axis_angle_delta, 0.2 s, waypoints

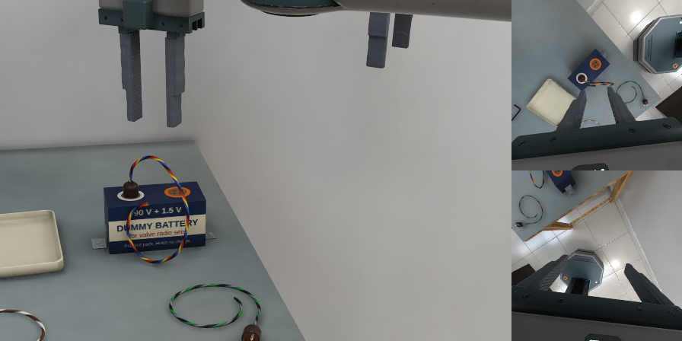R 509 -119 287, 0 0 -100, 0 -100 0, 128. L 763 114 212, -2 0 -100, -100 -4 2, 48. Camera 252 971 541, 36 -85 -38, -91 -40 4

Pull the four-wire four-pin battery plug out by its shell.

right position: 0.0 0.0 0.0; rotation: 0.75 -0.65 -0.08 0.1
left position: 3.7 -1.3 -2.4; rotation: 0.03 -0.03 1.00 25.5
